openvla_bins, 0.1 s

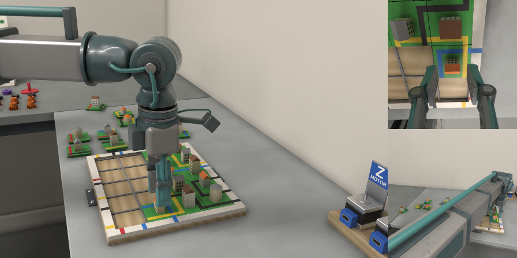R -61 109 643, -2 92 38, 37 36 -86, 36. Base. Camera 404, 2 -93 -38

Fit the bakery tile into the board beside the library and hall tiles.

124 123 135 128 116 123 97 128 128 128
